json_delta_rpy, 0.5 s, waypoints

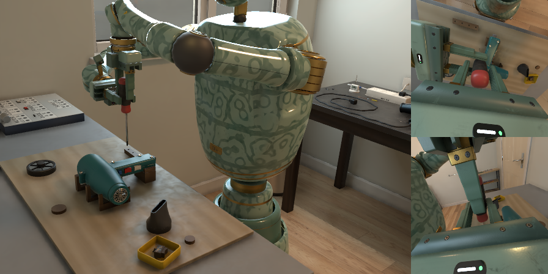R 407 -105 243, 1 100 -5, 100 -1 1, 32. L 408 -103 261, 0 0 -100, -3 100 0, 44. Base. Camera 913 911 586, -57 -73 -37, -80 60 4

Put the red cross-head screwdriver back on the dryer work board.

{"right": {"position": {"x": -0.8, "y": 0.3, "z": -0.1}, "rotation": {"roll": -0.9, "pitch": -0.2, "yaw": 0.1}, "grip": 0.01}, "left": {"position": {"x": 0.0, "y": 0.0, "z": 60.0}, "rotation": {"roll": 0.0, "pitch": -0.1, "yaw": 0.0}}, "base": {"forward": 0.0, "left": 0.1, "turn_left": 0.0}}
